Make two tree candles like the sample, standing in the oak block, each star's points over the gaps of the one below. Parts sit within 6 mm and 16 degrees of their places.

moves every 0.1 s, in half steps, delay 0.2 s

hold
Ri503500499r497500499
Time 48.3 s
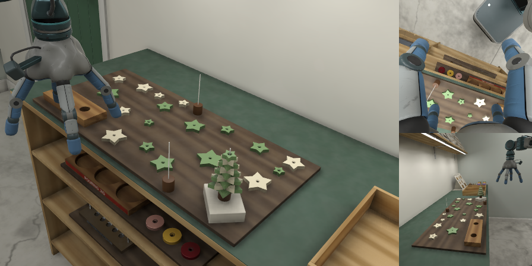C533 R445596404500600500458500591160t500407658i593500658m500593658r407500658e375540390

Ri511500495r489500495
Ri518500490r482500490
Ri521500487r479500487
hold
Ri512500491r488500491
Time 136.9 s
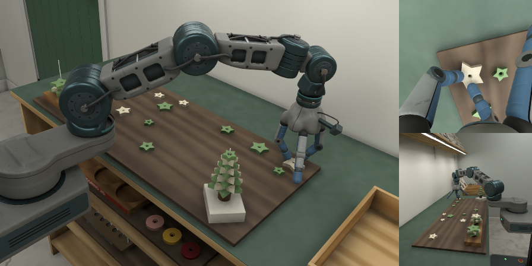C533 R575650459500600500402500519015t500483657i622500640m500517658r377500639e503577452

Ri493500505r507500506
Ri493500505r507500505
R496494502i493500505
R490482505i493500505r504500503
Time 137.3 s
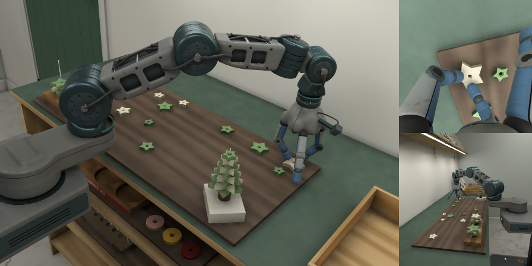C533 R575650459500600500402500519015t500483657i613500647m500517658r387500647e503577452

R469470513500502500500i493500504r506500504e468476514
R439468526500506500500i493500504r505500503e440458527
R415468534500508500500i493500504r502500501e419444532
R406468539500510500500i493500504r501500501e411442533
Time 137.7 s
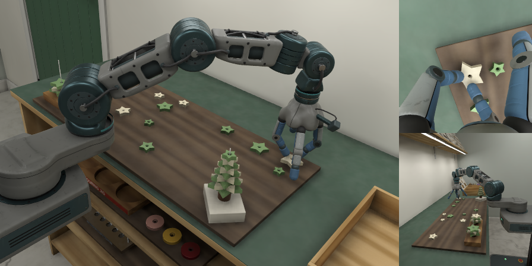C533 R568645462500600500402500521015t500483657i605500652m500517658r393500652e496571455

R404468537499510501500r503500501
R403468539499508501500
R403468539499508501500i499500500r501500500
R401468537499510501500r504500502
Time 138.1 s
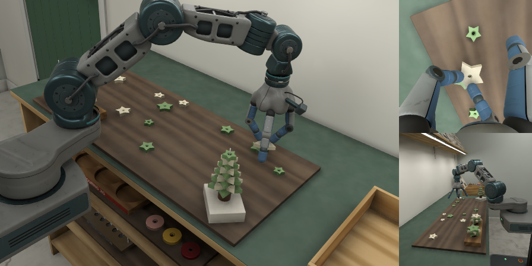C533 R547638470501600500404501527015t500483657i598500656m500517658r396500653e477559461

R403468539499510501500r505500503
R403468539500510503500
R403468539500510503500
R403470539499508501500
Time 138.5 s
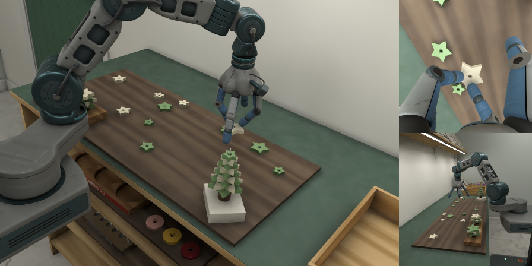C533 R526632479501600500406501534015t500483657i598500656m500517658r400500655e457550465

R403468539499508501500
R403468539499510501500
R404468537500510503500
R404470537500508503500
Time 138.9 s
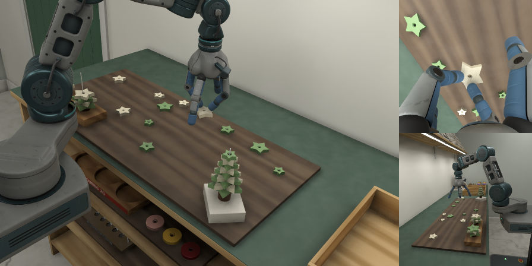C533 R505625487501600500409501540015t500483657i598500656m500517658r401500656e438544466

R404470540499508501500
R404468540499508501500
R403468539500508503500
R404470537501510501500
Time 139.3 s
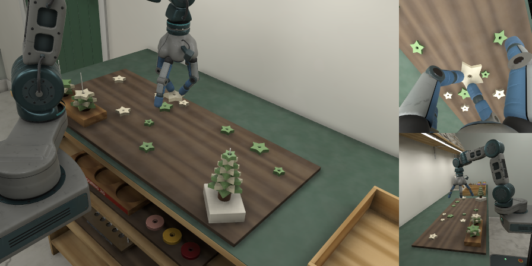C533 R487619494501600500411501546015t500483657i598500656m500517658r401500656e420541464

R403470539500510500500
R403472539499510501500
R403476539500510503500e445500486
R403482539500508503500
